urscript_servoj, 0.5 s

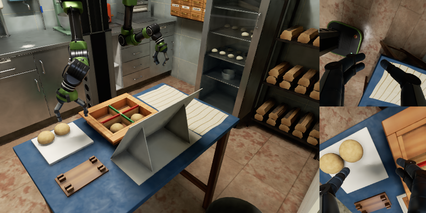R joints 27 26 83 -38 -100 -108, 539 -527 109, 2 4 -100, 33 94 4, 99, tips 0 -59 145, 12 58 147, -12 58 147. L joints -2 -20 140 -11 -81 -165, 371 232 129, 0 0 -100, 97 26 0, 32, tips 0 25 146, 12 -24 146, -12 -24 146. Torso joints 698. Base. Camera 1427 -856 731, -58 61 -54, 70 71 3
servoj([0.4792, 0.4588, 1.4425, -0.6584, -1.7394, -1.8815]) # right
rq_move(54) # right
set_thumb([0.000, -0.059, 0.145]) # right
set_index([0.012, 0.058, 0.147]) # right
set_middle([-0.012, 0.058, 0.147]) # right
servoj([-0.0270, -0.3535, 2.4439, -0.1860, -1.4168, -2.8852]) # left
rq_move(191) # left
set_thumb([0.000, 0.025, 0.146]) # left
set_index([0.012, -0.024, 0.146]) # left
set_middle([-0.012, -0.024, 0.146]) # left
set_torso([0.698])
set_base([0.000, 0.000, 0.0000])

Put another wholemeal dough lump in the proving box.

servoj([0.5954, 0.4743, 1.3480, -0.6890, -1.8174, -1.6610]) # right
rq_move(55) # right
set_index([0.012, -0.024, 0.147]) # left
set_middle([-0.012, -0.024, 0.147]) # left
set_base([0.000, 0.000, -0.0001])
